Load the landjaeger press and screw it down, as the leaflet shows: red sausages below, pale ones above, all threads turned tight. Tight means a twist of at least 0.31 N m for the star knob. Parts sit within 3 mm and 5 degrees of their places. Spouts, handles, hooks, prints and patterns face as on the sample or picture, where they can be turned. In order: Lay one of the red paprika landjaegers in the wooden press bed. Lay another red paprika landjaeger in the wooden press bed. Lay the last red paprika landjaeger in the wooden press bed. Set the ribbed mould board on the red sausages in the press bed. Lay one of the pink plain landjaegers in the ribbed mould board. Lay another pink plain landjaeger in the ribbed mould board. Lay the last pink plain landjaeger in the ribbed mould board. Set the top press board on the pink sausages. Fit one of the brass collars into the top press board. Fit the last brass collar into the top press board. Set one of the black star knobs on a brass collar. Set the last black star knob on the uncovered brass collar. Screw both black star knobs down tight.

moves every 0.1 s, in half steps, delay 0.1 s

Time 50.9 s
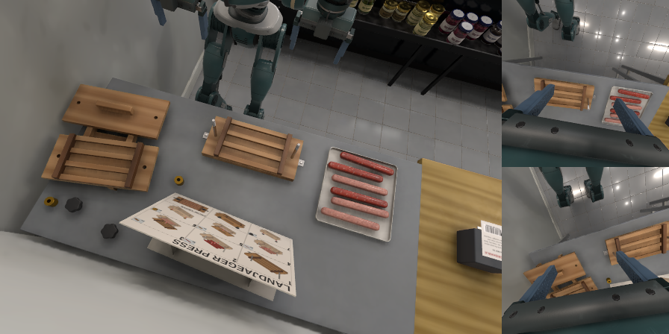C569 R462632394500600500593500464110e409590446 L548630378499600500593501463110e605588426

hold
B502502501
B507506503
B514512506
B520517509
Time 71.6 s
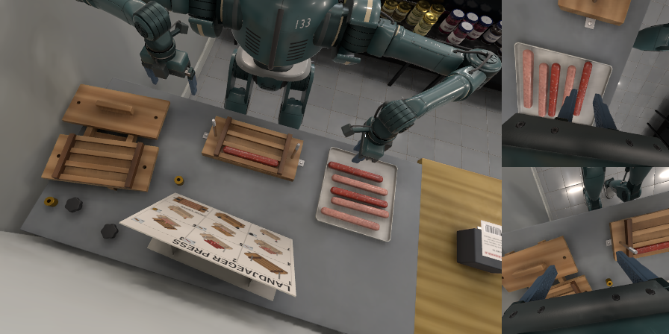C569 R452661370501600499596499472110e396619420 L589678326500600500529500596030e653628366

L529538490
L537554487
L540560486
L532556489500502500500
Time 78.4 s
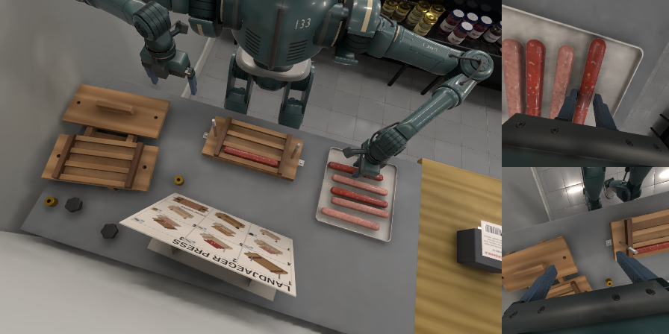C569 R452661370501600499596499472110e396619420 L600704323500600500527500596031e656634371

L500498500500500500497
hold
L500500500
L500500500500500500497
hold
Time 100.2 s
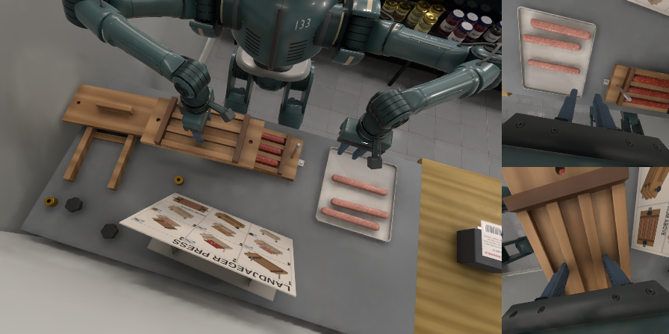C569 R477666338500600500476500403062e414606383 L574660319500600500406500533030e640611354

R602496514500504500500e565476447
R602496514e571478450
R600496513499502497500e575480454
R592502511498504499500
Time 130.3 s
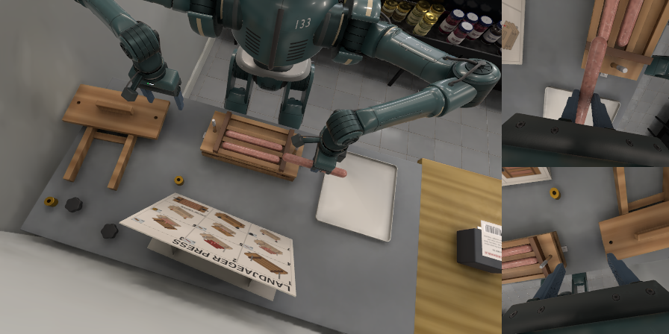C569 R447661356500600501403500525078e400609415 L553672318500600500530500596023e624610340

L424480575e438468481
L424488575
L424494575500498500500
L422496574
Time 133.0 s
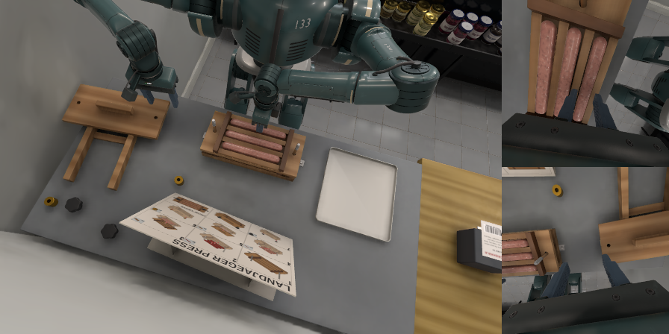C569 R445662357501600500401501512056e399611417 L518681353500600501522499598031e586602332

R478506509500464500500 L550478469500462500500
R475506510500464500500 L550484469501462498500
R476504508500466500500 L550484469501462498500
R476504508500466500500 L550484471500462500500
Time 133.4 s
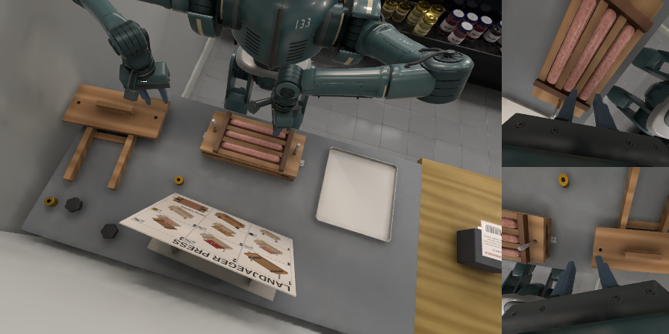C569 R439663359500600500401500485038e397616422 L529675346499600501494499600031e601600335

R475506510500464500500 L550484471500462500500
R477506511500464500500 L550486469499462497500
R478506509499466502500 L550486469499462497500
R476506508499466502500 L550484471500464500500e551498529
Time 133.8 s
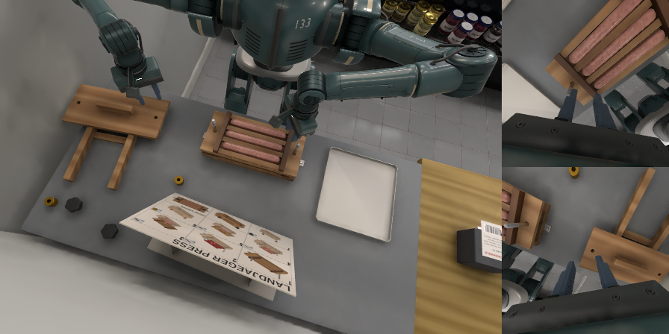C569 R434664361500600500409500459038e396621426 L540672339500600501465499594031e614600339

R476506508500464500500e499512520 L550484469500464500500e548498530
R476504508500464500500 L549484468500462500500
R476504508500464500500 L550484471500462500500
R477506511502466501500 L550484471498462499500
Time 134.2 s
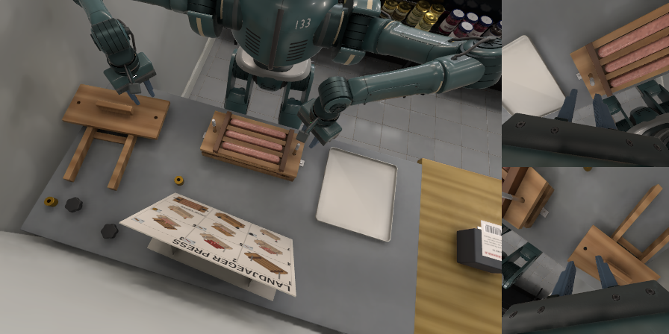C569 R428666363500600500426500433038e395625431 L553668332499600501437499578031e627601347

R477506511500466500500 L550484469499462497500
R476506508500466500500 L549484468501464498500
R476504508499464502500 L548484470500464500500
R478504509499464502500 L549486472500464500500
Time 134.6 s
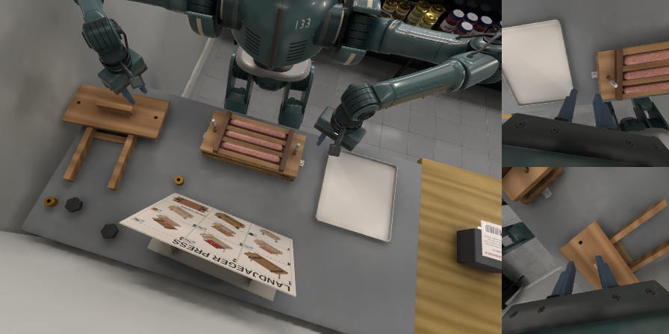C569 R423667365500600500443500418038e395628434 L562665326499600501419499559031e633602351

R477506511500466500500 L546486473500466500500e523504522
R478506509500468500500 L535488477500472500500
R479506508500468500500 L527490482498480499500
R481504507500474500500 L516496490499490497500
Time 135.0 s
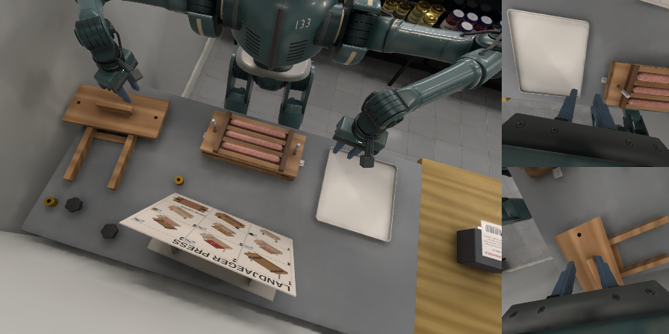C569 R418668368500600500467500406038e396632437 L572661320499600501407498537031e639604356

R488502506500482500500
R494502504500490500500 L498500499500500500500
hold
hold
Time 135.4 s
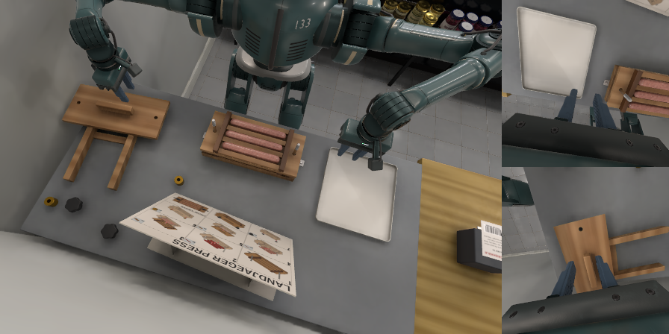C569 R415668369500600500481500402038e396634439 L574661318499600500405499533031e639604356

hold
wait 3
R476518504
R451536510
R432550516 L499500502
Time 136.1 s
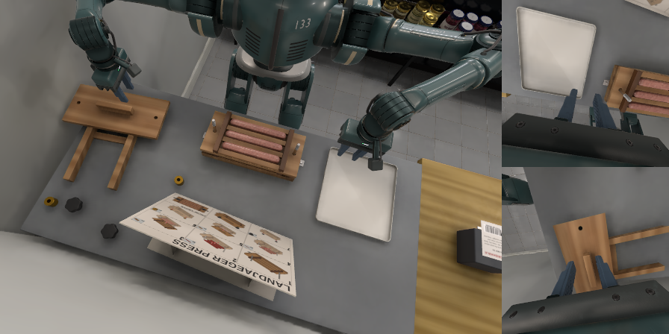C569 R413670369500600500481500402038e396635440 L574661318499600500406499533031e639604356

R424558519
R434558517501502503500
R450554512
R468552507
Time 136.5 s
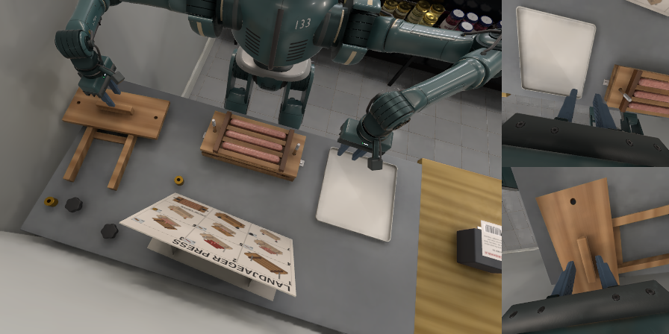C569 R398682373500600500481500402038e398641447 L574661319499600500406499533031e639604356

R485552504
R495548502
R498540499
R500524500
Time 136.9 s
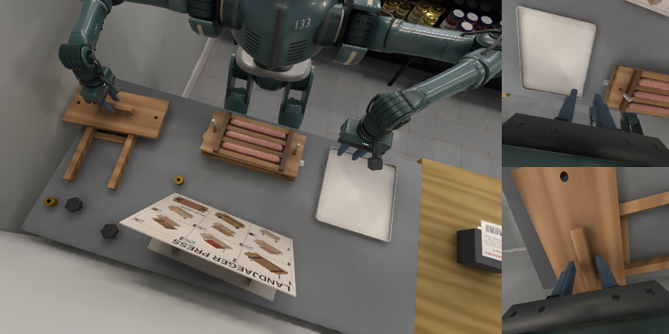C569 R394695374499600500481500402038e399642449 L574661319499600500406499533031e639604356

hold
hold
hold
R500500500500500500462
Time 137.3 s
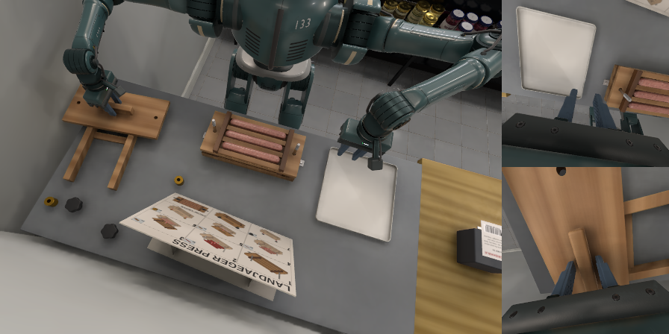C569 R394697374499600500481500402038e399642449 L574661319499600500406499533031e639604356

hold
hold
hold
hold
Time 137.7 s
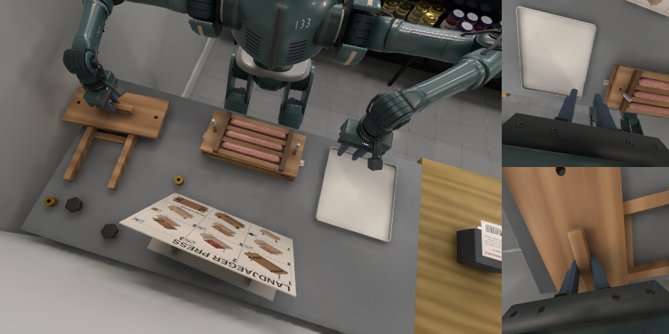C569 R394697374499600500481500402022e399642449 L574661319499600500406499533031e639604356

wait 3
R501472498
R506442496
R529426490
R555426482
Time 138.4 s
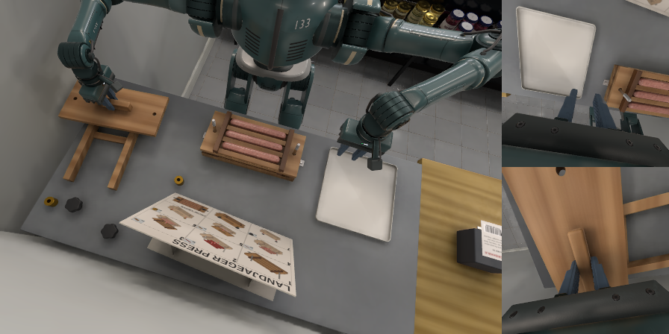C569 R395689374499600500480500402022e399642449 L574661319499600500406499533031e639604356

R575438474500502500500
R586452468
R591460468
R593462469500502500500
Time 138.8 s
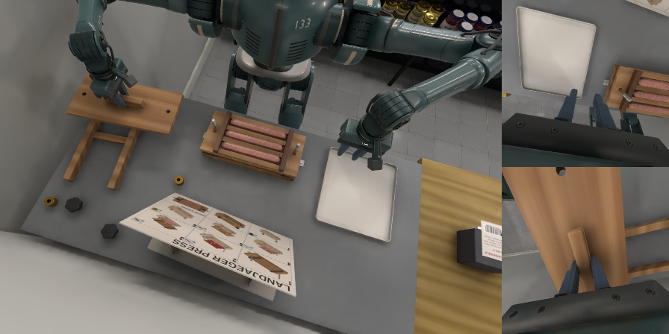C569 R412677368499600500479500402022e396636442 L574661319499600500406499533031e639604356

R594462470
R595464468499502497500e502440432
R595468468499502497500e506440427
R596470471500502500500e512438424
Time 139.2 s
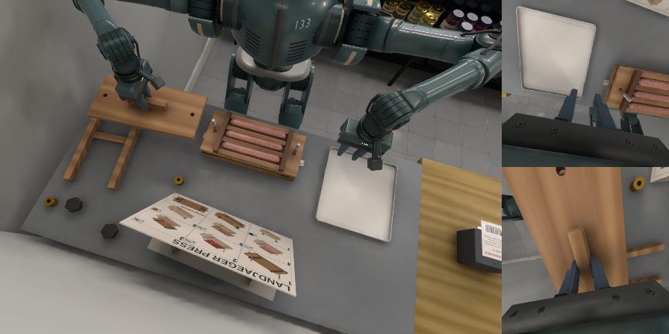C569 R435668360499600500477500403022e396622424 L574661319499600500406499533031e639604356

R602482473500502500500e519442418
R601488475e528444418
R601494475499502497500e539446414
R602496476
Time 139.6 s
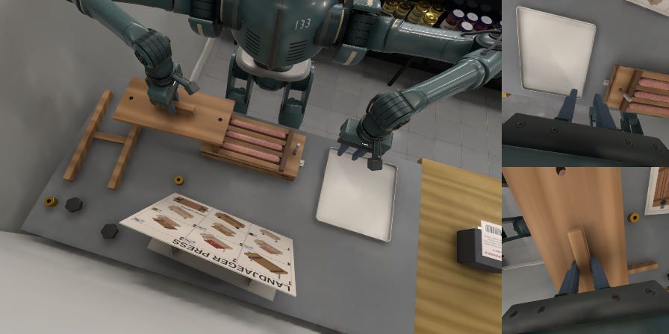C569 R455666355499600500476500403022e400612410 L574661319499600500406499533031e639604356

R604498477500502500500
R602496476500502500500
R603496474499502497500e568462419
R604496477499502497500e577464424
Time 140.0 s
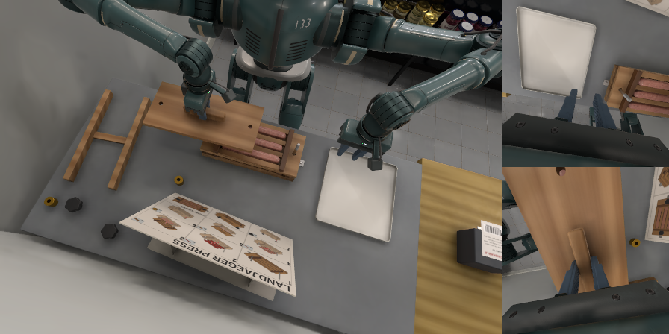C569 R477665350499600500474500403022e411602390 L574661319499600500406499533031e639604356

R602496476498502499500e582472426
R602498476498502499500e586480432
R601498475499502497500e586484441
R594502476499502497500
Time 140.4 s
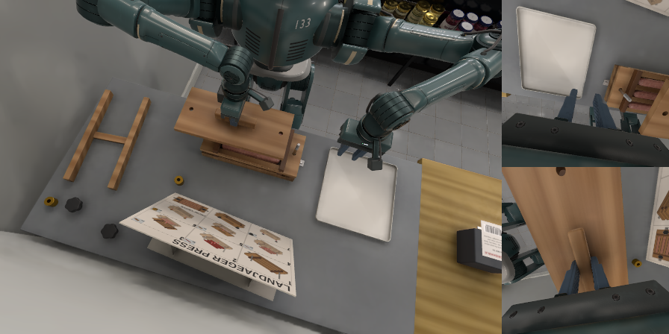C569 R500666346499600500473500404022e429596374 L574661319499600500406499533031e639604356

R566516483
R533528491500502500500
R513520495
hold
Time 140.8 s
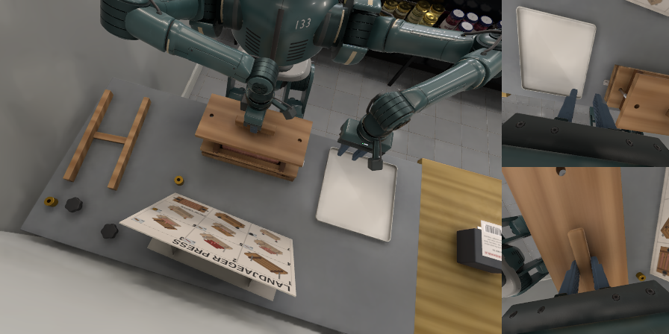C569 R512670343499600500471500404022e442596365 L574661319499600500406499533031e639604356

hold
hold
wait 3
R499504502
R498512504
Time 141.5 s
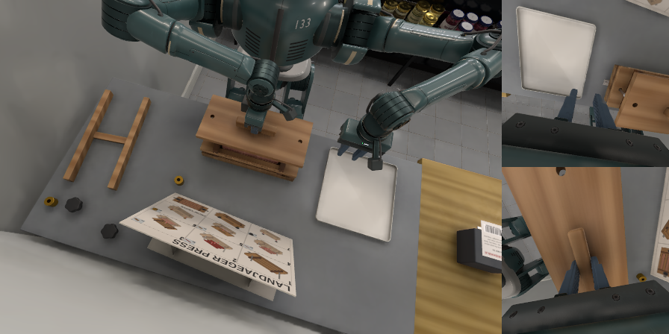C569 R513670343499600500471500404022e443596365 L574661319499600500406499533031e639604356

R499514502500498500500
R500510500
R499506502
hold
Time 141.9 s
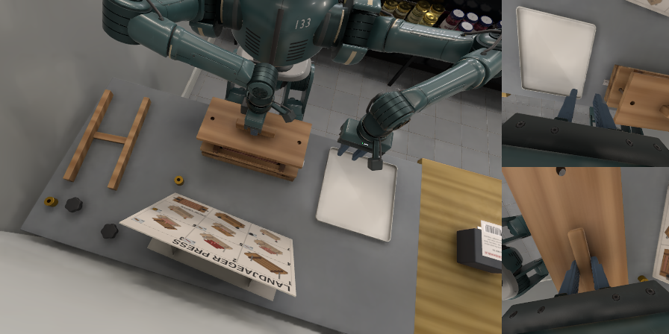C569 R512673343500600500472500404022e443597364 L574661319499600500406499533031e639604356

hold
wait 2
R500516500
R502534501
R502536501
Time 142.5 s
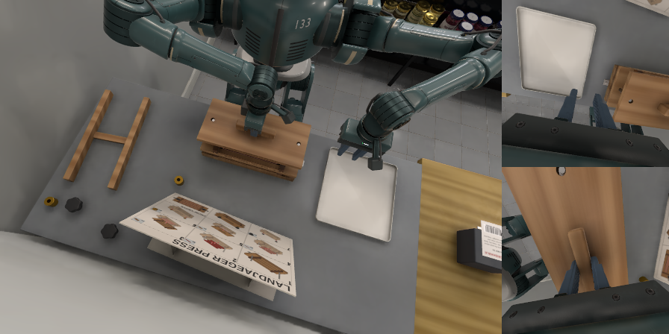C569 R512676343499600500472500404022e443598364 L574661319499600500406499533031e639604356

R502522501
R502510501
hold
hold
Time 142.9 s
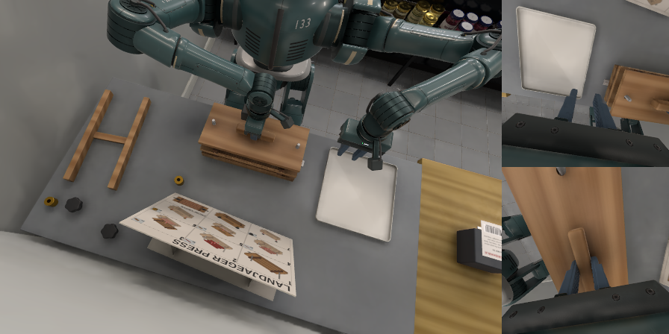C569 R513681343499600500472500404022e444601362 L574661319499600500406499533031e639604356

hold
R500504500
R500510500
R499512502
R500510500
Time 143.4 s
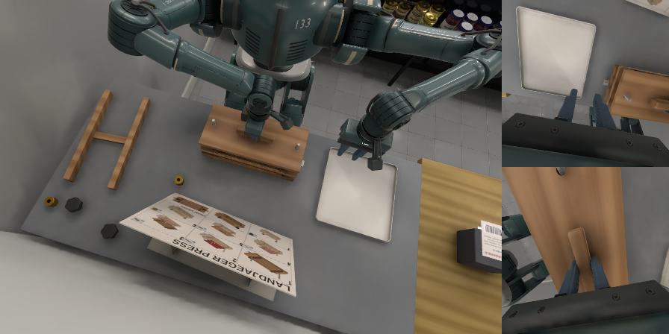C569 R513683343499600500472500404022e444602361 L574661319499600500406499533031e639604356

R500506500
hold
hold
R500502500500502500515
hold
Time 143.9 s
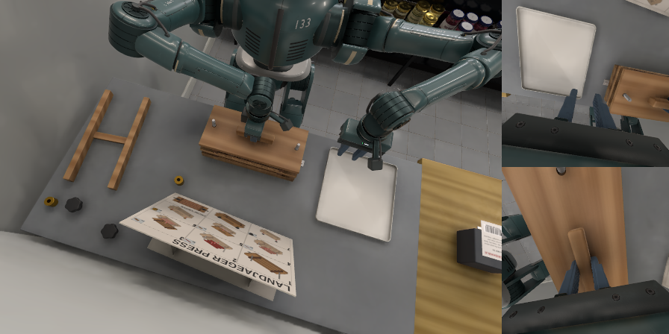C569 R513684343500600500472500404022e444602361 L574661319499600500406499533031e639604356

R500502500500500500500
hold
hold
hold
R497470501e497482512
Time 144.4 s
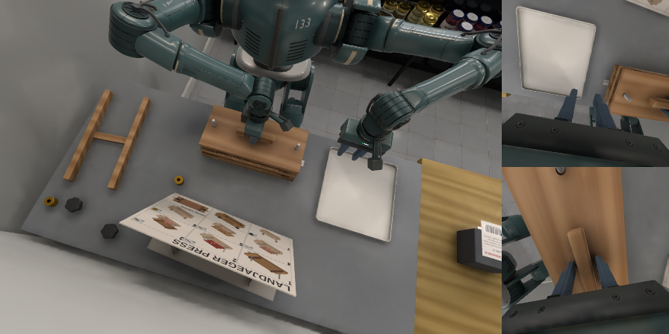C569 R513684343500600500472500404037e444603361 L574661319499600500406499533031e639604356

R492444498500496500500e488472521
R468444484500486500500e466482526
R440458469500476500500
R421480457500468500500
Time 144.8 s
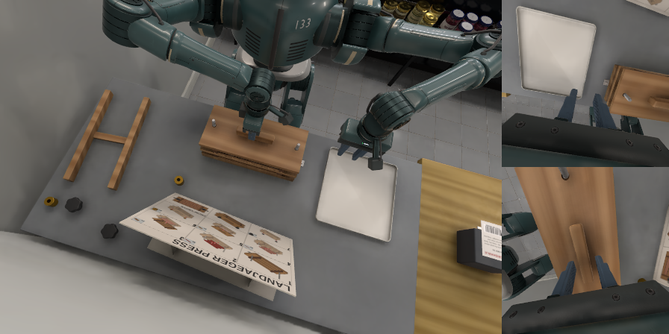C569 R510675342500600500477500403037e441599365 L574661319499600500406499533031e639604356

R414500457500466500503
R413514456500464500500
R411520455500464500500
R413522456500464500500e457528524
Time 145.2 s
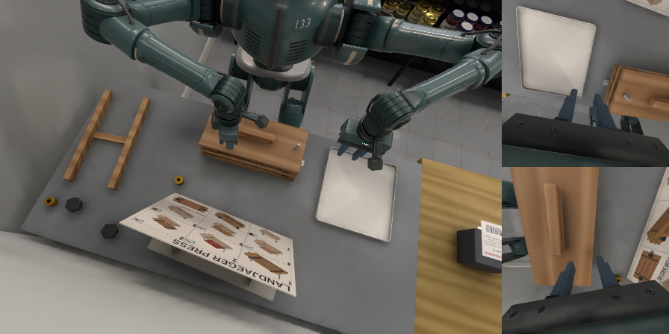C569 R491674332500600500502500400040e427604370 L574661319499600500406499533031e639604356

R414522457500464500500e465524521
R413520456499462502500
R413520456499462502500
R416520458500464500500
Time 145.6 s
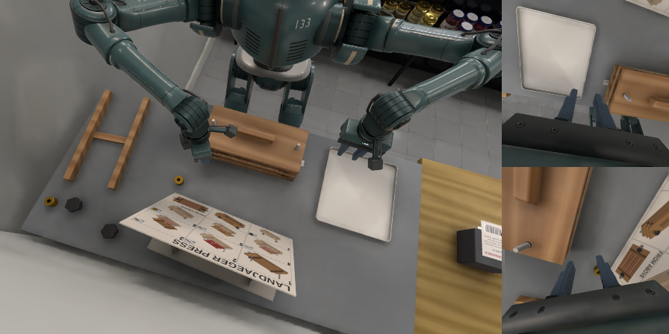C569 R472679322500600500529500404040e418611375 L574661319499600500406499533031e639604356

R422520460500466500500
R436516467499472502500
R454510476499480502500
R476504486
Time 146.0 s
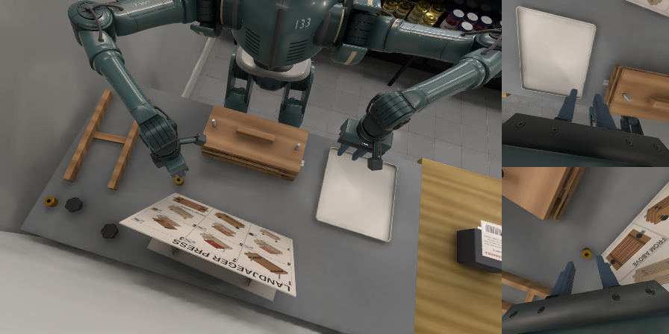C569 R454683314500600500552500414040e415616377 L574661319499600500406499533031e639604356

R493500497
hold
hold
hold
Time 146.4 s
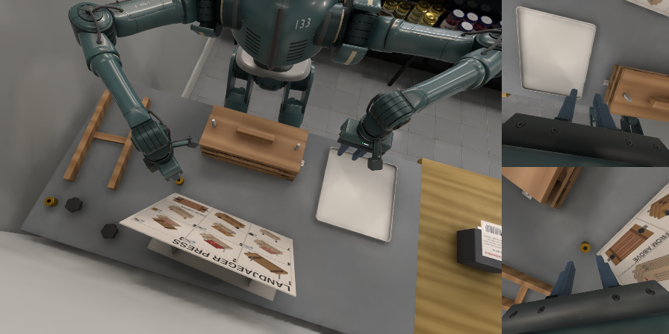C569 R451684312499600500555500417040e414617377 L574661319499600500406499533031e639604356

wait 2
R500528500
R500556500
R502564501501500498500e502522492
R500558500e503516493
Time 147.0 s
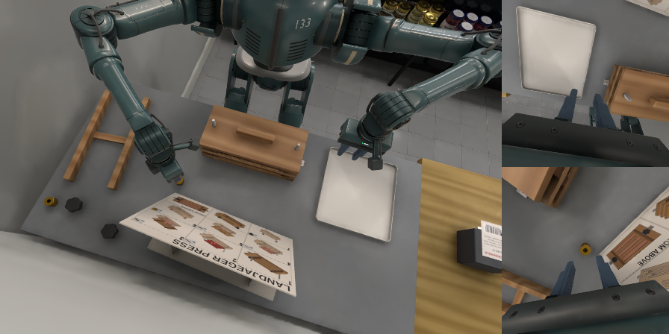C569 R451690312499600500555500417040e414620377 L574661319499600500406499533031e639604356

R500554500
R500550500
R500546500
R500540500
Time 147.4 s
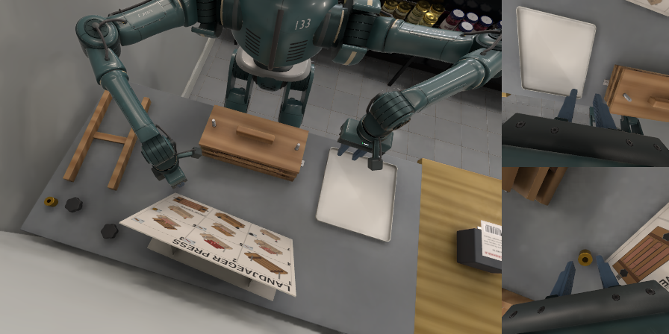C569 R451702312500600500555500417040e415624375 L574661319499600500406499533031e639605356

R502524501
hold
R500500500
hold
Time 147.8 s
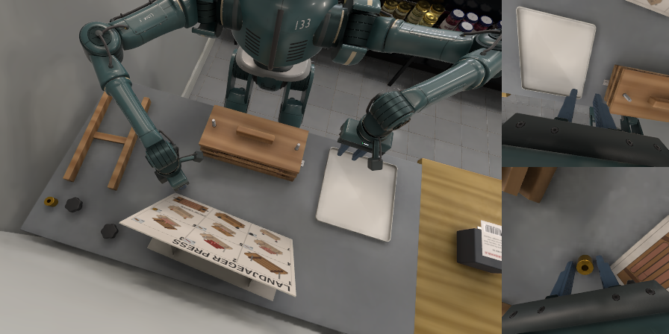C569 R452707312500600500555500417040e415627374 L574661319499600500406499533031e639605356

hold
R498500499500500500460
hold
R500500500
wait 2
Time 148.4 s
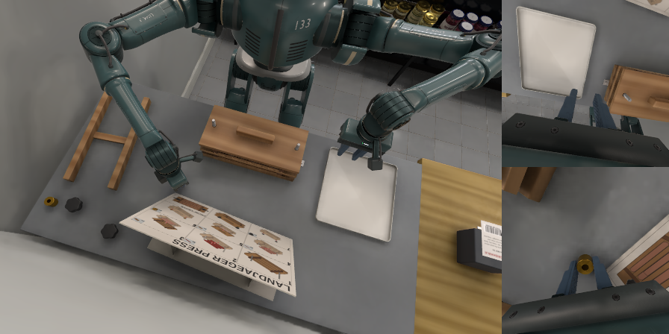C569 R451707312500600500555500417027e415627374 L574661319499600500406499533031e639605356

hold
hold
hold
R500470500
R502438505500502500500
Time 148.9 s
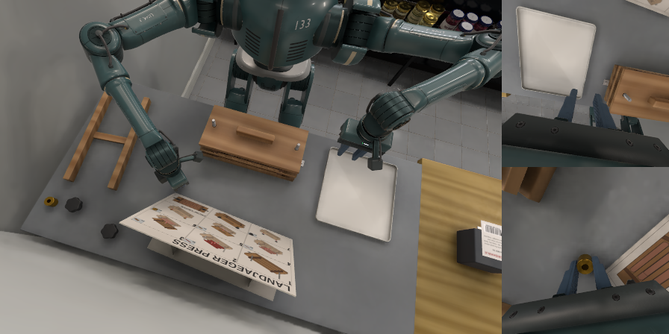C569 R451707313500600500555500417026e415627374 L574661319499600500406499533031e639605356

R514418522500510500500
R527416540500520500500
R538420556500530500500
R545430568500534500500e487458532
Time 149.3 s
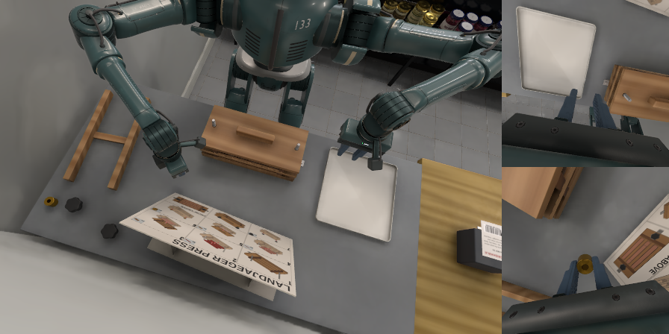C569 R455689319500600499546500411026e413619378 L574661319499600500406499533031e639605356

R548434572500536500500e492456530
R549436574503538499500e497460525
R549440574503538499500e498464523
R550444575501536498500e500464522
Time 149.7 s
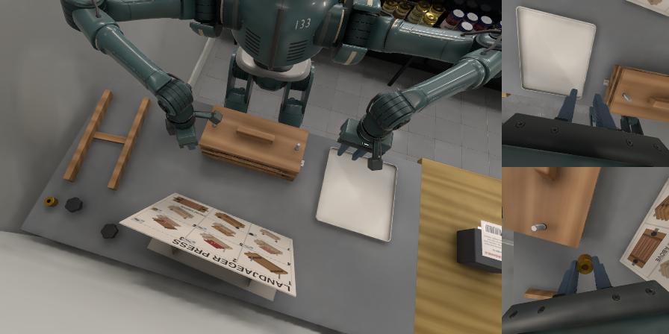C569 R466675335500600499519499402026e411610385 L574661319499600500406499533031e639604356

R549448574501534498500e503464521
R545456568502532501500
R533478551502524501500
R522500533501516498500
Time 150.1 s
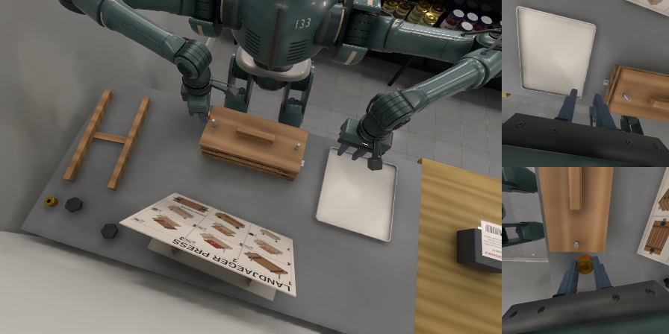C569 R476664350500600499494499400026e412602390 L574661319499600500406499533031e639604356

R511506514501508498500
hold
hold
hold
R500500500
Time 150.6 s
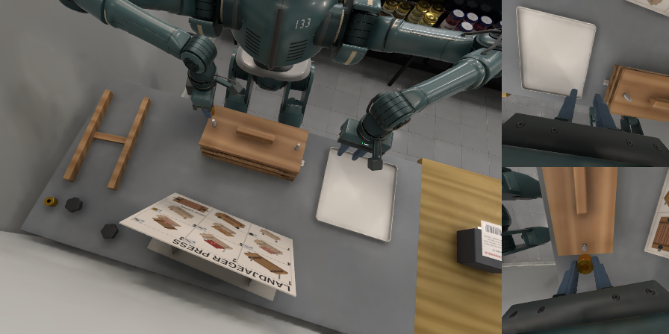C569 R478665353500600500489500401026e412601390 L574661319499600500406499533031e639604356

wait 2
R504518500
R509536500
R509538500
R506530501
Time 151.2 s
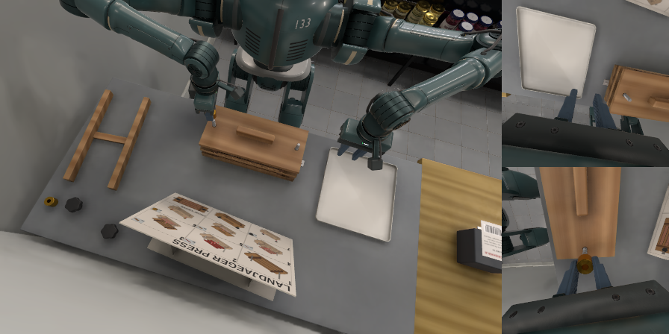C569 R479670353500600500489500401026e412603388 L574661319499600500406499533031e639604356

R504524502
R500520500
R500516500
R500512500
